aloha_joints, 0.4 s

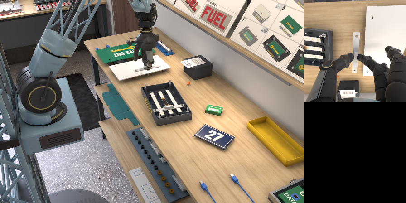R joints -6 33 33 110 -24 45 -37, 583 321 101, -1 0 -100, 2 100 0, 7, tips 0 -15 175, 30 95 176, 0 14 177, -30 96 176. Torso joints 487. Camera 99 -1019 869, 29 77 -57, 93 -37 -2
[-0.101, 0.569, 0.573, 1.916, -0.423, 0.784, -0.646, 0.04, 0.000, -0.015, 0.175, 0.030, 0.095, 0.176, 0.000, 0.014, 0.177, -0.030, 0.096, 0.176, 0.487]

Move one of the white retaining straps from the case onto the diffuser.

[-0.257, 0.666, 0.585, 1.752, -0.462, 0.861, -0.549, 0.00, 0.000, -0.005, 0.171, 0.030, 0.094, 0.176, 0.000, 0.000, 0.170, -0.030, 0.096, 0.176, 0.487]
